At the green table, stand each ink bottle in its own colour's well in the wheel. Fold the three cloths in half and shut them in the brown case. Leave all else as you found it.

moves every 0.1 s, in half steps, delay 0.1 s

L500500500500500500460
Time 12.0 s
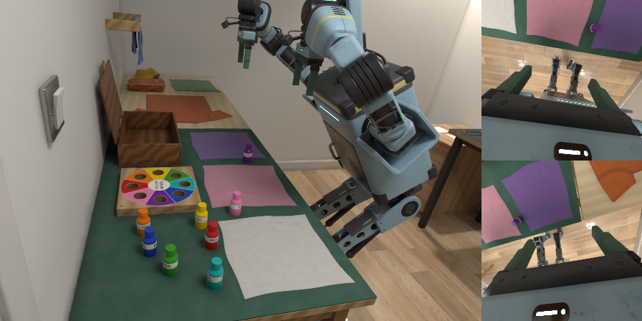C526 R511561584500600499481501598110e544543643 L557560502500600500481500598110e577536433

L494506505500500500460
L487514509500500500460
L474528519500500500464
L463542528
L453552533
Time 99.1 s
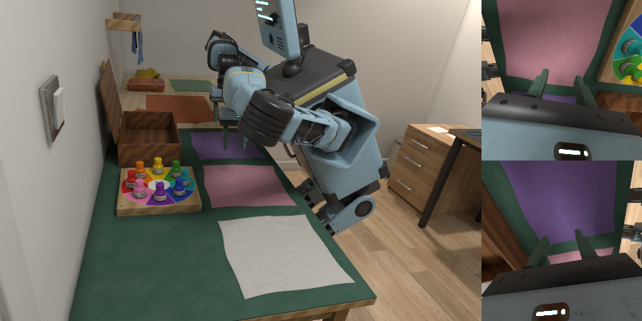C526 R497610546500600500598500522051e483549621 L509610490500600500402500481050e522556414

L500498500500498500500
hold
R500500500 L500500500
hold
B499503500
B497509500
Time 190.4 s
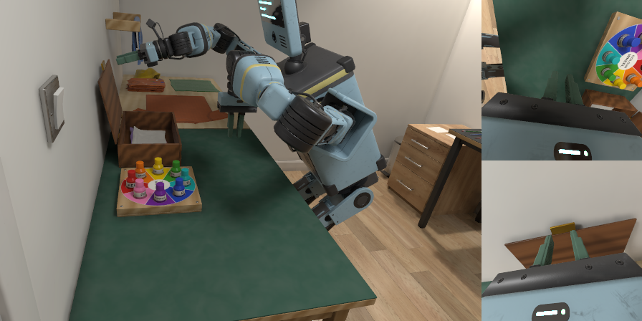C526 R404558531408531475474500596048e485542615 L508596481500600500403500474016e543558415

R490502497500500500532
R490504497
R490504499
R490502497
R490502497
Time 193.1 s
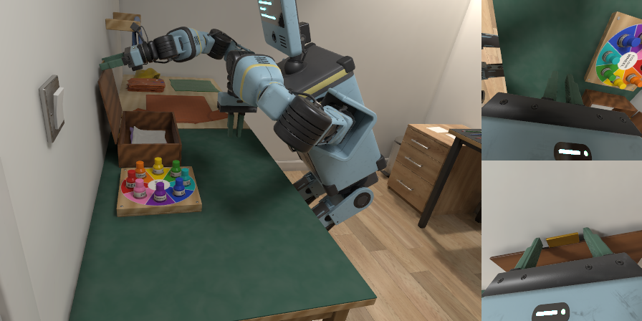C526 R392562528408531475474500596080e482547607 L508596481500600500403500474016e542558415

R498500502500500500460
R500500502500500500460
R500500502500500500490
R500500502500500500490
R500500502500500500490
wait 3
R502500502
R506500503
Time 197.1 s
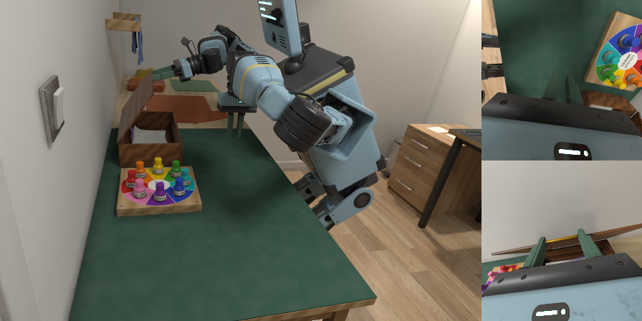C526 R432570539408531475474500597060e486544628 L507596481500600500403500474016e542559415

R500500498500500500500
hold
R498502498
R498504498
R498506498
R496508498
hold
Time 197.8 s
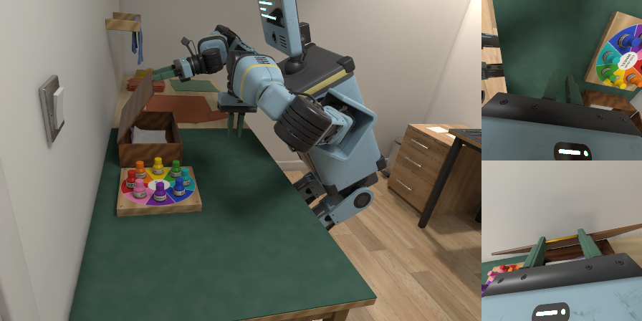C526 R432570539408530475474500597060e486545628 L508596482500600500403500474016e542559415

R494510497
hold
R496508498
hold
hold
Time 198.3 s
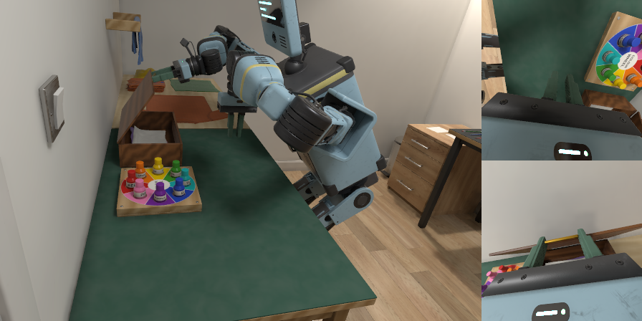C526 R431571539408531475474500597060e486545628 L508596481500600500403500474016e542559415

R498502500500500500504
R500500500
R504502502
R508506503
R517512504
R521516506502500498500
R525518507
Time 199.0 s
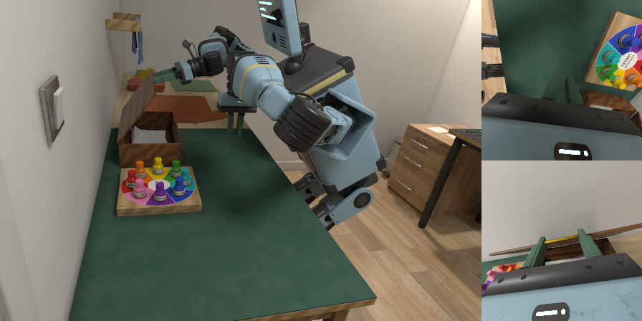C526 R434573539408530475474500597060e486546629 L507596481500600500403500474016e542559415

R527522507502500498500
R529524507502500498500
R529526509
R529528509502498498500
R529530507
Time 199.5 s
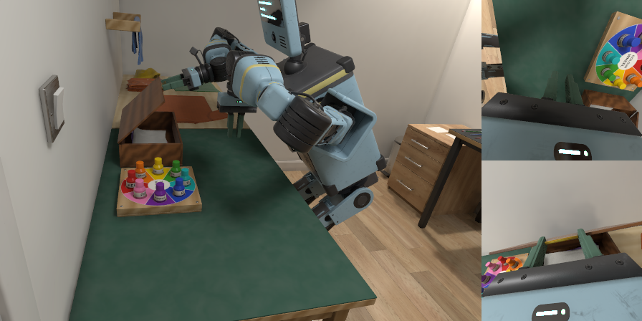C526 R441580541408531475474500597060e485548630 L507596481500600500403500474016e542559415

R527532507502500498500
R525532505
R525534505502500496500
R523534506e495506494
R521534504
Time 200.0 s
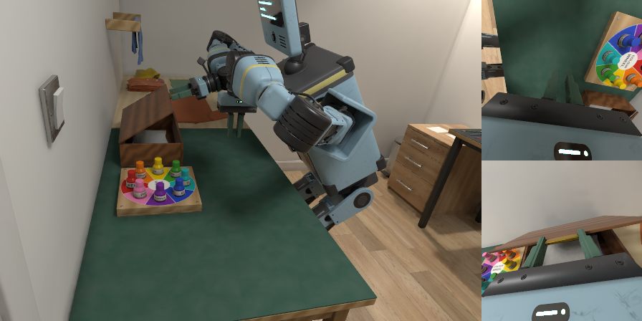C526 R448589543409533475474500597060e484551629 L507596481500600500403500474016e542558415

R521536504
R519538504
R517536504502500498500
R514538503
R514538503
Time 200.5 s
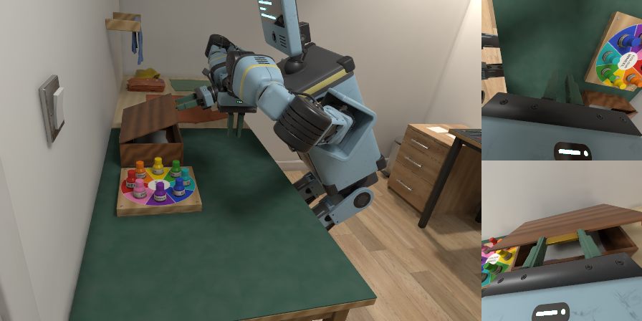C526 R452599545409534475474500597060e481556627 L507596481500600500403500474016e543558415

R512538503502500498500
R510536503
R508532501
R506528501500500498500
R504524502
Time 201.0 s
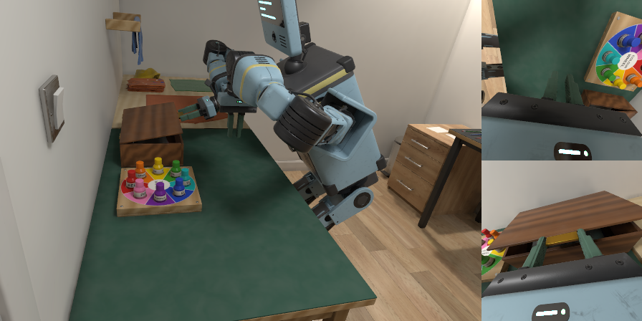C526 R455608545409534476474500597060e479562625 L507596481500600500403500474016e543558415

R504518500
R502510500
hold
hold
hold
R502504500
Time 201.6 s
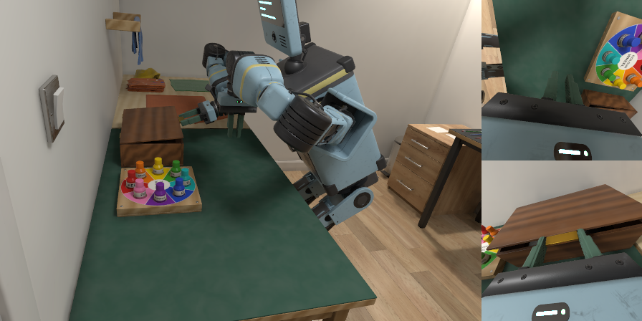C526 R455612545409534476474500597060e479563624 L507596481500600500403500474016e543558415

R502508500502500498500
R502510500
R502508500
R502508500
R502508500
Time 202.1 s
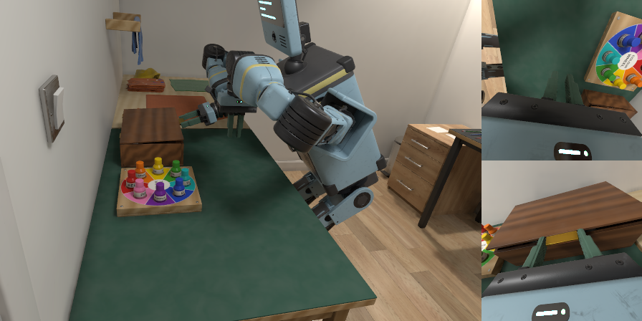C526 R456614545410535476474500597060e478565624 L507596481500600500403500474016e543558415

R502508500
R502508500
R502506500
R502506500
R502506500
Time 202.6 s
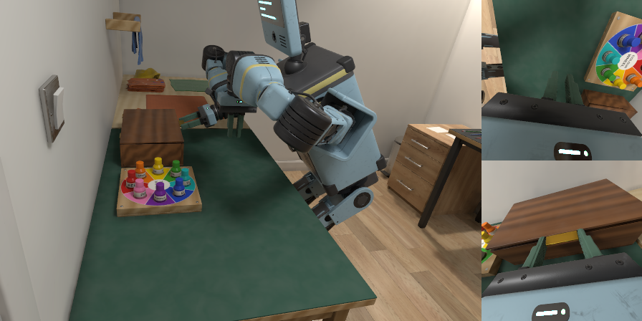C526 R456616545409535476474500597060e478566623 L507596481500600500403500474016e543558415

R502506500
R500504500
R500504500
R500506500
R502506500
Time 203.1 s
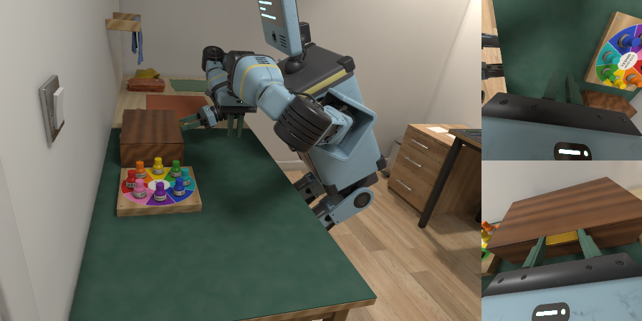C526 R456617545409535476474500597060e478567623 L508596481500600500403500474016e543558415

R500500500500500500500
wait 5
R500500500500500498540 L500500500500500500540
R500500500500500498540 L500500500500500500540
R500500500500498498540 L500500500500500500540
R500500500500500500535 L500500500500500500540
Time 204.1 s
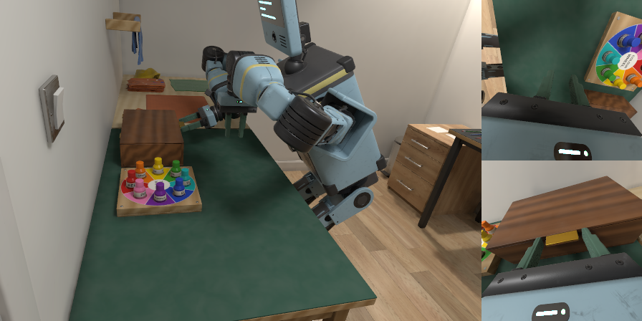C526 R456617545410536475474500596090e478566624 L507596481500600500403500474045e543558415

L500500500500500500540
R500500498500500500500 L500500500500500500540
R500500500 L500500500500500500536
hold
hold
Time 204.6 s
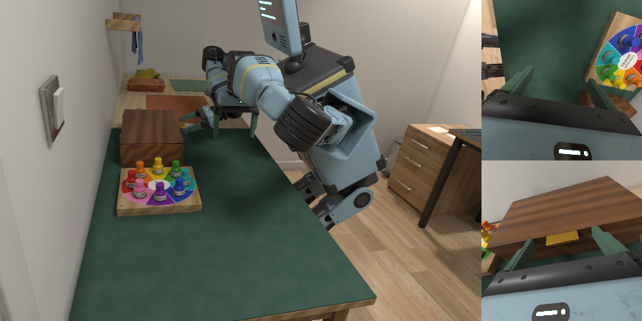C526 R456617545410536476474500597110e478567624 L507596481500600500403500474110e542558415

hold
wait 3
R506496501502500496500
R516492502501500492500
R527486505503500486500
R533480511506500477500
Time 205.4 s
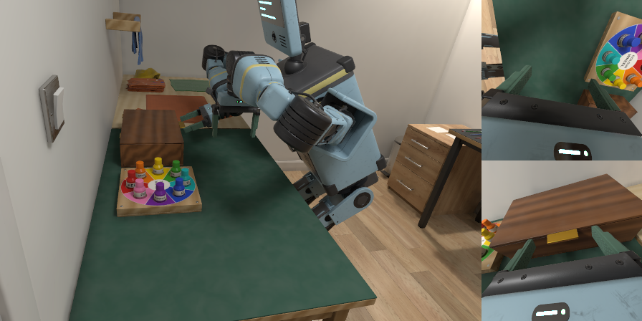C526 R459615546412542476474501597110e479564625 L507596481500600500403500474110e543558415

R533476511509500471500
R527474507509500469500
R523472506509500469500
R523472506509500467500
R523472506509500467500
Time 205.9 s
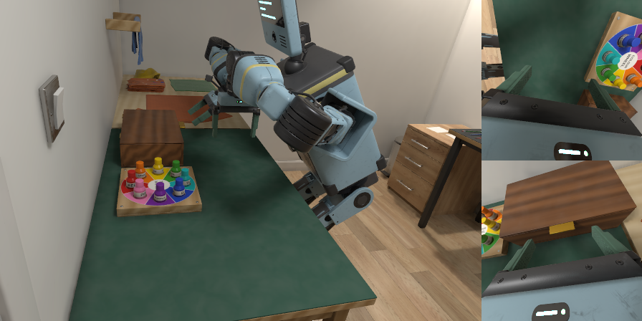C526 R467608548428567480474500596110e482555630 L507596481500600500403500474110e542558415

R521472506509500467500
R521470506509500467500
R523470506509500467500e513474507
R523472506507500471500
R521478504505500475500
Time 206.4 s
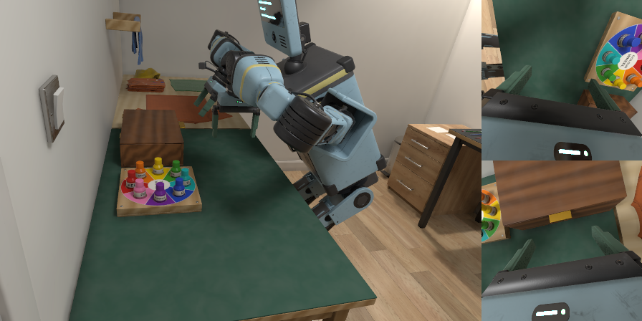C526 R473600550451586486473500596110e486548633 L507596481500600500403500474110e542559415

R513484505504500481500
R506490503505500487500
R504496502
hold
hold
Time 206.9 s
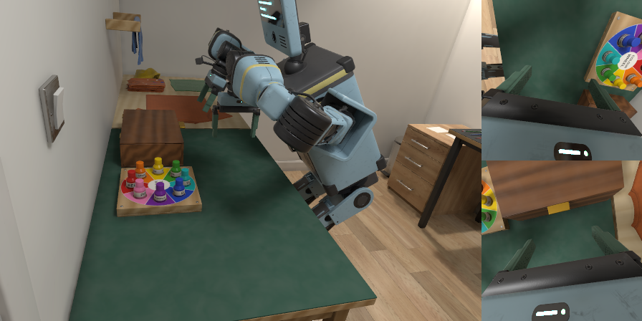C526 R475597551460591489473500596110e486548633 L507596481500600500403500474110e542559415

hold
hold
hold
hold
hold
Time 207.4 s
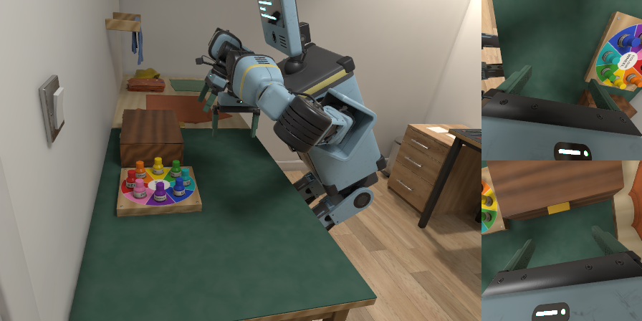C526 R475597551460591489473500596110e486548633 L507596481500600500403500474110e542559415

hold
hold
hold
hold
hold
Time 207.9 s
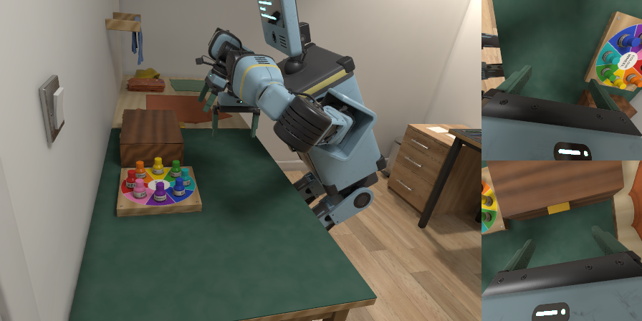C526 R475597551460591489473500596110e486548633 L507596481500600500403500474110e542559415

done
